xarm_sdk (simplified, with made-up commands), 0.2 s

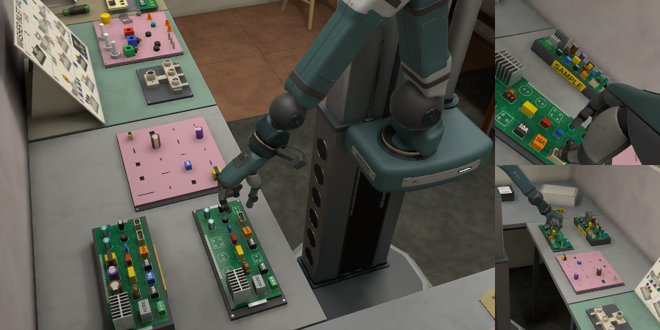R 104 -432 87, 5 0 -100, -1 -100 0, 18, tips 15 24 124, 16 70 126, 6 44 74. Base. Camera 849 -663 909, -70 24 -67, 32 95 0
arm.set_servo_cartesian([103.6, -431.6, 87.0, -179.8, -2.8, -0.7])
arm.set_gripper_position(160)
arm.move_thumb(15.1, 23.7, 124.1)
arm.move_index(15.5, 69.9, 125.7)
arm.move_middle(5.9, 43.6, 73.8)
base.move(0.0, 0.0, 0.0)

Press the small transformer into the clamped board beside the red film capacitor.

arm.set_servo_cartesian([102.0, -431.7, 87.1, -179.8, -3.1, -0.6])
arm.move_thumb(15.3, 23.6, 124.8)
arm.move_index(15.8, 69.5, 125.7)
arm.move_middle(5.8, 43.7, 74.1)
base.move(-28.2, 0.0, 0.0)
